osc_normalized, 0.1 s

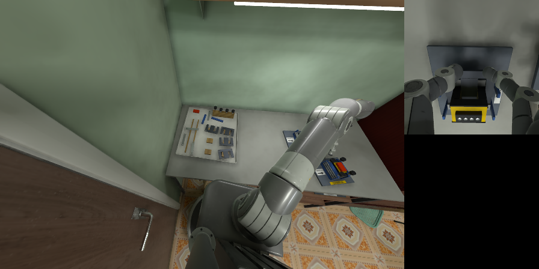R 638 -460 63, 0 2 -100, -98 -18 0, 31, tips 0 -26 176, 30 124 157, 0 28 178, -30 122 159. Base. Camera 8 172 836, 52 13 -85, 24 -97 0

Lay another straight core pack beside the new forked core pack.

[-0.002, -0.010, -0.034, -0.011, 0.001, -0.003, 0.65, 0.000, 0.000, 0.000, 0.000, 0.000, 0.000, 0.000, 0.000, 0.000, 0.000, -0.008, 0.004, 0.000, 0.000, 0.000]
